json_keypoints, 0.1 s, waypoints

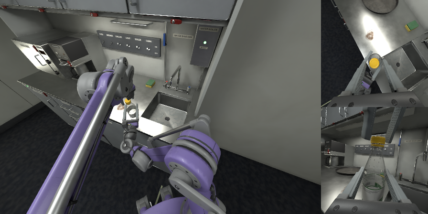R 514 -27 154, 94 -26 21, -27 -96 2, 58. L 477 -17 242, 44 4 -90, 35 -92 14, 50. Camera 32 -29 638, 63 -25 -74, -37 -93 0
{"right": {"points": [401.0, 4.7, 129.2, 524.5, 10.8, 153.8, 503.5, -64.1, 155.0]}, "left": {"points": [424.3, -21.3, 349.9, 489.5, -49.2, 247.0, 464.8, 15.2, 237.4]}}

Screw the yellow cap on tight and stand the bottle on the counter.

{"right": {"points": [401.1, 5.4, 128.7, 523.9, 8.6, 153.7, 504.2, -61.0, 154.4]}, "left": {"points": [424.7, -19.5, 349.9, 490.1, -48.9, 247.2, 465.0, 17.4, 237.3]}}
